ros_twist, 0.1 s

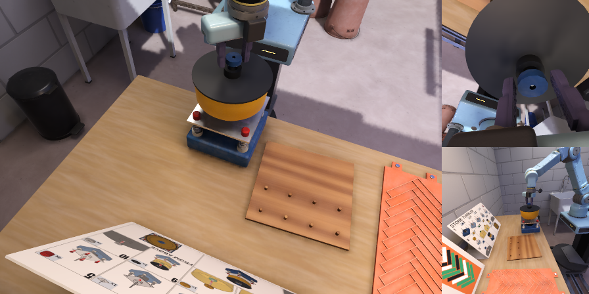R 558 148 248, 0 0 -100, 68 -74 0, 39. Base. Camera 1016 275 605, -55 -19 -82, -37 93 3

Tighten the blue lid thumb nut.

twist: {linear: {x: -0.007, y: -0.018, z: 0.000}, angular: {x: 0.00, y: 0.01, z: 1.11}}
gripper: {position: 0.039}
cmd_vel: {linear: {x: 0.000, y: 0.000}, angular: {z: 0.00}}
